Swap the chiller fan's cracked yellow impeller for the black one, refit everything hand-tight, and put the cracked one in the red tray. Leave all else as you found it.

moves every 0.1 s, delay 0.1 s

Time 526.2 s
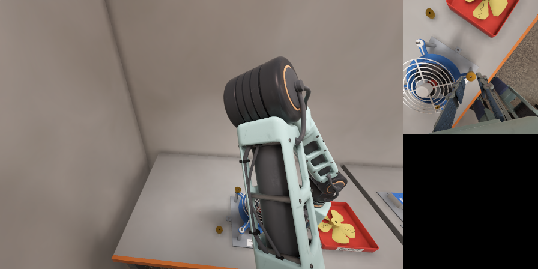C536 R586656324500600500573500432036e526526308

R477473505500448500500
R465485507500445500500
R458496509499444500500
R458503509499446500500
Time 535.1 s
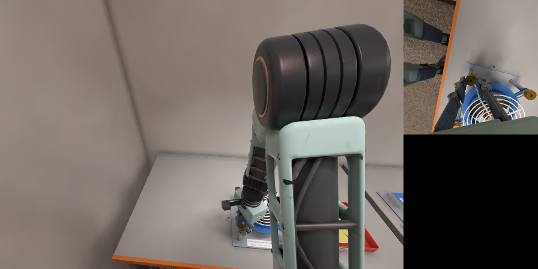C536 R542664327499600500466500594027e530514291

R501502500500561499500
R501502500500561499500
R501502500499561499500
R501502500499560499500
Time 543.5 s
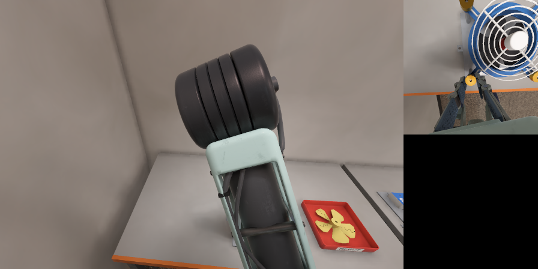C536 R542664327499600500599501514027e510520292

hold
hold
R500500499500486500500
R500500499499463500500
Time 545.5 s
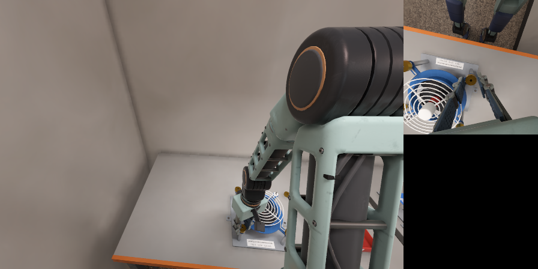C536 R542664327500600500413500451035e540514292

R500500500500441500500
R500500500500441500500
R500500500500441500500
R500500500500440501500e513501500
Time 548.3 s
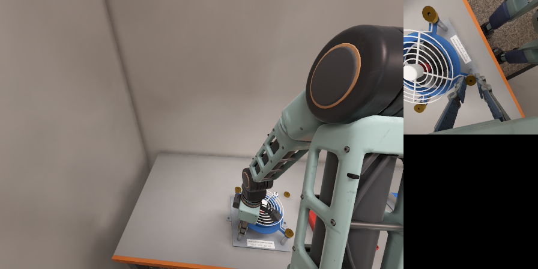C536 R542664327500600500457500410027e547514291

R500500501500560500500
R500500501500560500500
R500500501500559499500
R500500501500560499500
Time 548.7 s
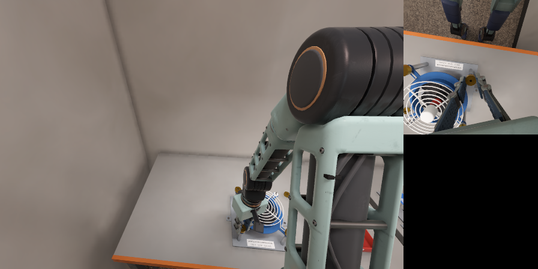C536 R542664327500600500403500477027e541514292

R500500501500560499500
R501500501500559499500
R501500501500559499500e480503501
R501500501500560499500
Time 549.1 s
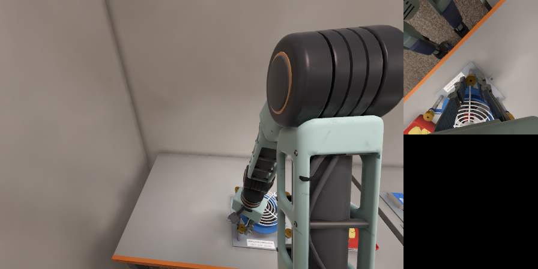C536 R542664327499600500422500562027e534514292

R501500501500559499500
R501500501500559499500
R501500501500560499500
R501500501499560499500
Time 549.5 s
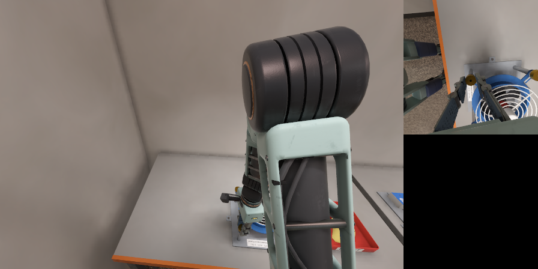C536 R542664327499600500500500600027e527515292

R501500500499559499500
R501500500499560499500
R501500500500559499500
R501500500500559499500
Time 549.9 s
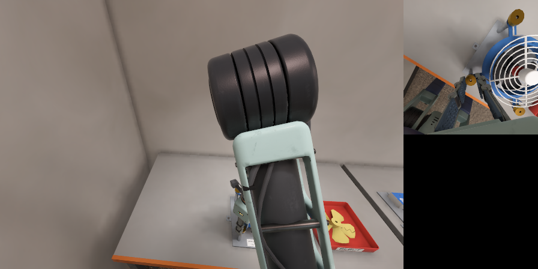C536 R542664327499600500578500563027e518517292

R501500500499546499500
R500500500499523499500
hold
hold
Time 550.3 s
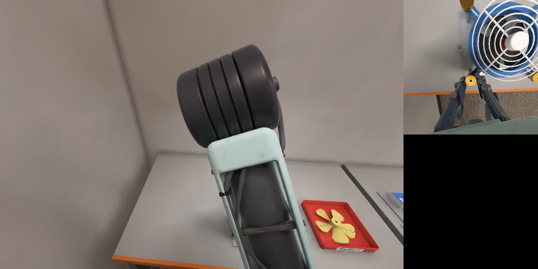C536 R542664327500600500599500514027e511520292

R500500500500500499510
R500500500500500499508
hold
hold
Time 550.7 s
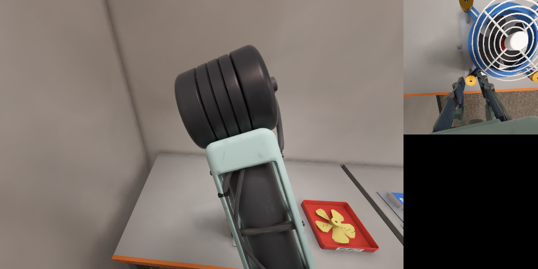C536 R542664328500600500599500514035e510520292

R501500499500496500500
R500500499500475501500
R500500500500453501500
R501500500500442500500
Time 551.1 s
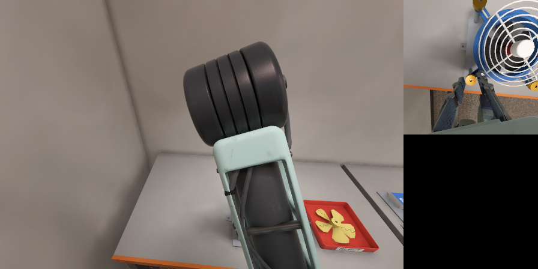C536 R542664327500600500592500538035e513519292

R500500500500440500500
R499500500500440500500
R500500500500440500500
R500500500499441501500
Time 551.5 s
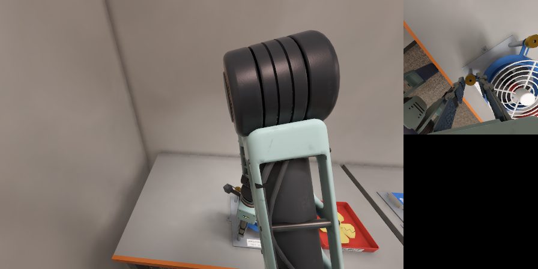C536 R542664327500600500527500596035e522516292

R500500500499440501500
R500500500500440500500
R500500500500441500500
R500500500500441501500
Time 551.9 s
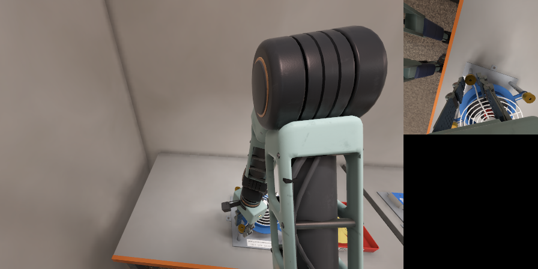C536 R542664327500600500442500581035e530515292

R501500500500441501500
R501500499500442500500e511499499
R500500500500441500500
R499500500499441500500
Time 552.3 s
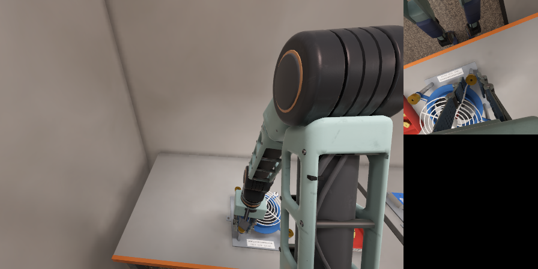C536 R542664327500600500400500506035e536514292

R500500500499440500500
R500500500500441500500
R500500500500441501500
R500500500500441501500
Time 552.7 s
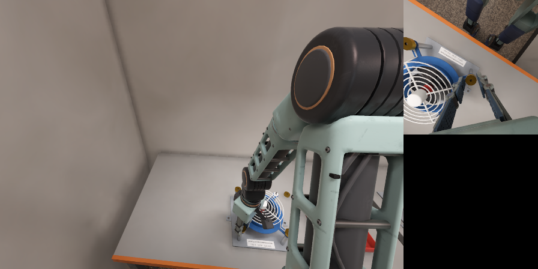C536 R542664327500600500433500426035e542514292

R500500500500440500500
R500500500500441500500
R500500500500440500500
R500500500500440500500
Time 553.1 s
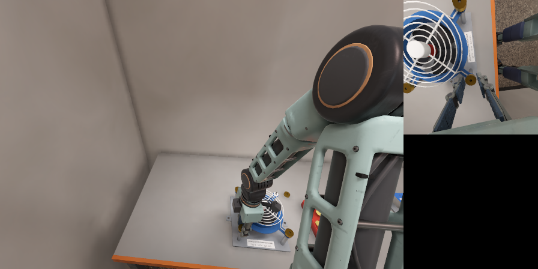C536 R542664327500600500516500401035e549514292

R500500499499440500500
R500500500499441501500
R500500501500442501500
R500500500500441500500
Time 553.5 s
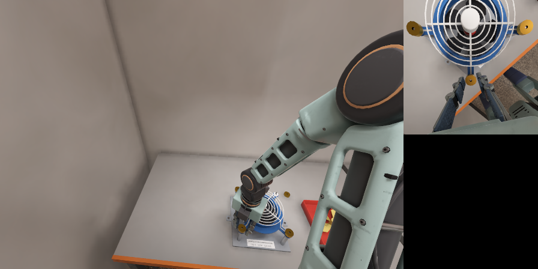C536 R542664327500600500587500452035e557515292

R500500499500444500485e515504500
R500500500500466501500
R500500500500488501500
hold
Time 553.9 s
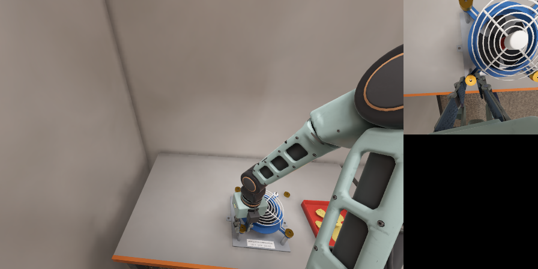C536 R542664327500600500599500514027e564517291

R500501500500504500500
R500501500500525500492
R500501500500548500500
R500501500500558499500
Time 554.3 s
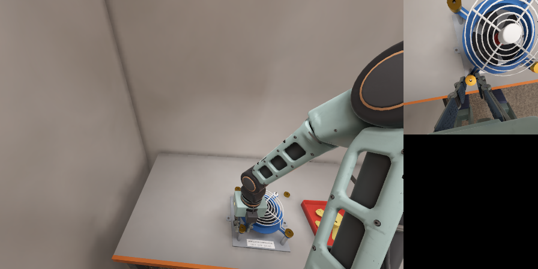C536 R542664327500600500599500490027e562517292

R500501500500560499500
R500501500500560499500
R500501500500560499500
R500500500500561499500
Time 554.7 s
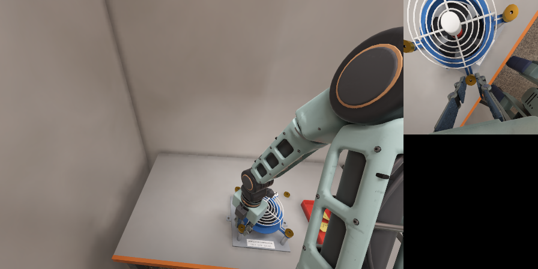C536 R542664327500600500555500416027e555515292

R500500500500560499500
R500500500500560499500
R500501500500559500500
R500500501500559500500
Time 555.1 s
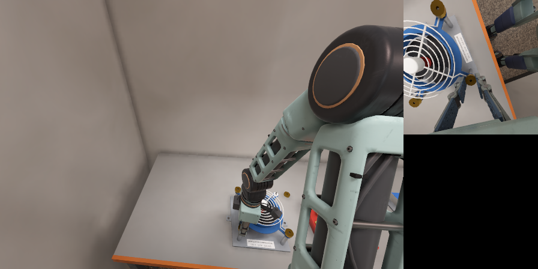C536 R542664327500600500468500405027e548514292

R500500501500559500500
R500500501500560499500
R500500501500560499500
R500500501500558500500
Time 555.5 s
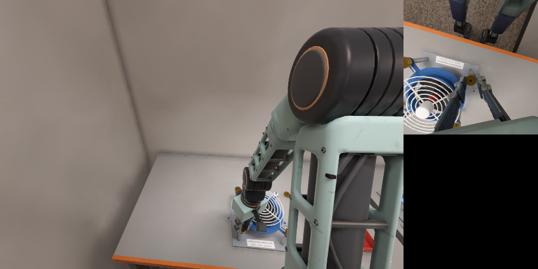C536 R542664327500600500406500466027e541514292

R500500501500559500500
R500500501500559499500
R500500501500559499500
R501500501500559499500e479503501
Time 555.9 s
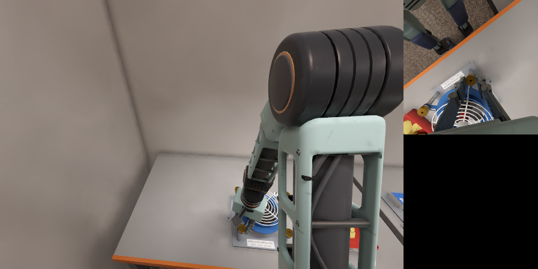C536 R542664327500600500414500551027e535514292

R501500501500559499500
R501500501500559499500
R501500501500559499500
R501500501500560499500
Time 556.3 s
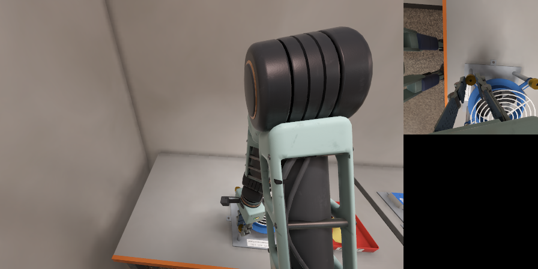C536 R542664327499600500486500599027e527515292

R501500500500560499500
R501500500499560499500
R501500500499559499500
R501500500500559499500
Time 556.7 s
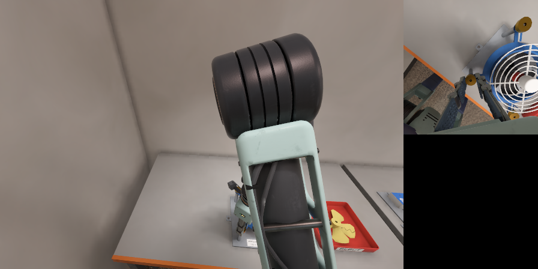C536 R542664327499600500569500572027e519517292

R500500500500559499500
R500500500500558499500
R500500500500555499500
R500500500500536499500
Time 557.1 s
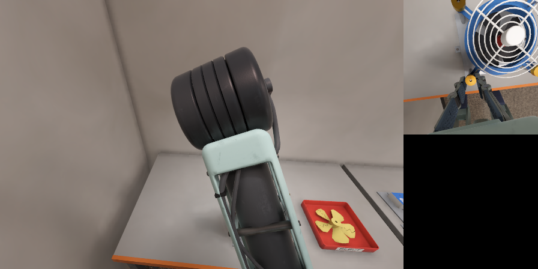C536 R542664327500600500600500494027e509520293

R500500499500514500500
R500500499500504500500
hold
hold
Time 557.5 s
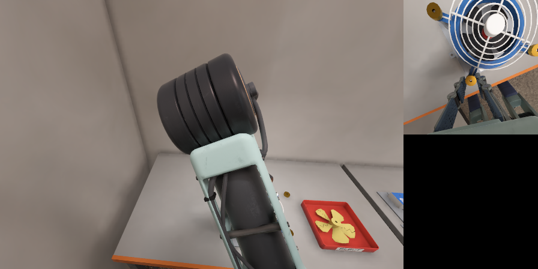C536 R542664328500600501596500474028e506522292

R500500499499501500510
R500500499499501500506
hold
hold
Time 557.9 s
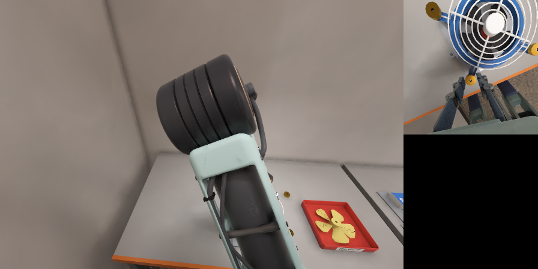C536 R542664327500600500596500473035e506522293

R500498500
R500485500500499500500
R500469501500495500507
R503455503500481500500
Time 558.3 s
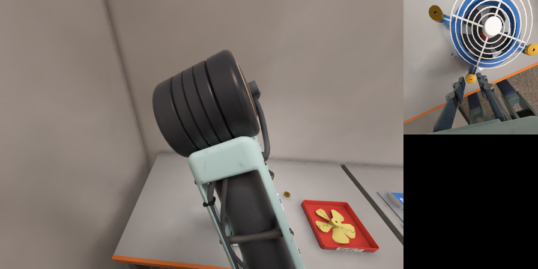C536 R542660327500600500597500474035e505521290

R509451507500467500500
R525463518500459500500
R540480529499457500500e522499518
R548497535499458500500e516510539
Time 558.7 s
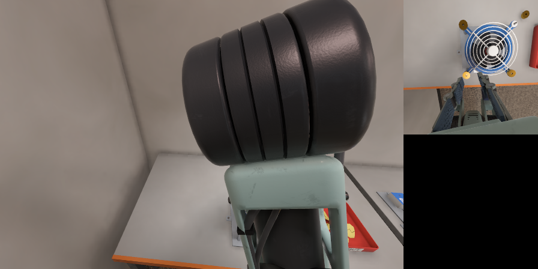C536 R549642333500600500597500523042e515512278

R547507535500460500500e519515546
R548511534501459500500e525517545
R549512535501458500500e530518542
R549513536501459500500e534520538
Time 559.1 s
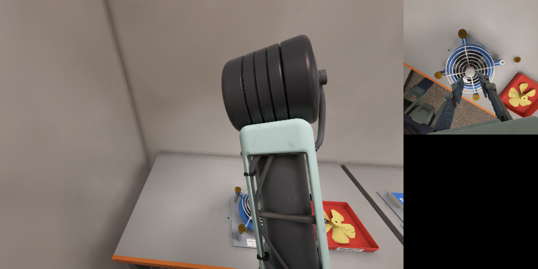C536 R570645348499600499566501576042e523518296

R548512536501459500500
R548512535501458500500
R549512536501457500500
R550514536501457500500
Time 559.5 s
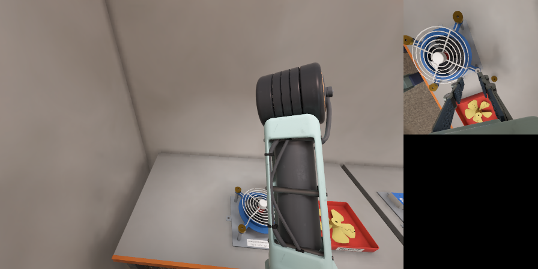C536 R591651364499600499509501600042e539528312

R548516535501458499500
R541526531502459500500
R533538526502458500500
R521544516501458500500
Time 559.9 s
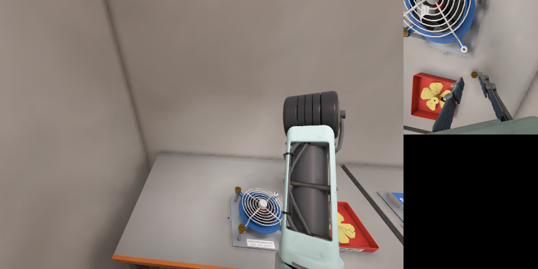C536 R610660378499600499448500585042e558542323

R508543507501459499500
R501536503502462499500
R500527501501469500500
R500515501501482500500
